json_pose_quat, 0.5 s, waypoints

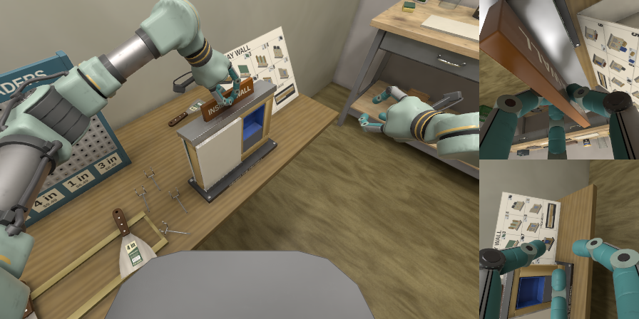R 556 -344 309, 86 7 -50, -50 -4 -86, 36, tips 0 -26 147, 22 13 147, -23 13 147. L 635 24 299, 26 -39 -88, 67 73 -13, 6, tips 0 17 147, 7 -6 144, -4 -6 145. Base. Head 0 52. Camera 103 -2 691, 62 0 -79, 0 -100 0
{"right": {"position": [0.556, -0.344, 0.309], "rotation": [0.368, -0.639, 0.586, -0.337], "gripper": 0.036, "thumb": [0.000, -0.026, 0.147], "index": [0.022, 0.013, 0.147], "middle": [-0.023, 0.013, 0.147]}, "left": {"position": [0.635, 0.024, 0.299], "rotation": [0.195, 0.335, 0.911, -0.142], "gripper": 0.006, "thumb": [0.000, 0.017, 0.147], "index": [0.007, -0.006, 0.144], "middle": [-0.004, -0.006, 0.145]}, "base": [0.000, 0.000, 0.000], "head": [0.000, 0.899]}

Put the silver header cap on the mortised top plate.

{"right": {"thumb": [0.000, -0.025, 0.147], "index": [0.023, 0.013, 0.147]}, "left": {"position": [0.626, 0.016, 0.300], "gripper": 0.000, "thumb": [0.000, 0.001, 0.139], "index": [-0.006, 0.003, 0.135], "middle": [0.011, 0.007, 0.133]}}
